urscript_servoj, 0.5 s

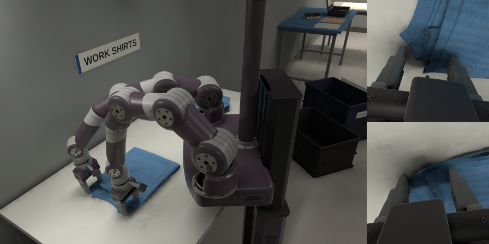R joints -9 76 11 53 -9 47 49, 551 -140 22, -9 -13 -99, -54 -82 16, 64. L joints -28 49 36 82 33 16 -37, 373 -14 22, -9 -13 -99, -53 -83 15, 66. Torso joints 794. Base. Camera 124 862 904, 3 -86 -50, -100 -1 -4
servoj([-0.1510, 1.3257, 0.1970, 0.9201, -0.1535, 0.8149, 0.8478]) # right
rq_move(81) # right
servoj([-0.4864, 0.8537, 0.6327, 1.4357, 0.5820, 0.2797, -0.6470]) # left
rq_move(76) # left
set_torso([0.794])
set_base([0.000, 0.000, 0.0000])

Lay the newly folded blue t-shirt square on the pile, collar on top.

servoj([-0.1499, 1.3499, 0.1927, 0.9010, -0.1533, 0.8144, 0.8464]) # right
servoj([-0.4878, 0.8735, 0.6345, 1.4155, 0.5872, 0.2780, -0.6520]) # left
set_base([0.000, 0.000, 0.0003])
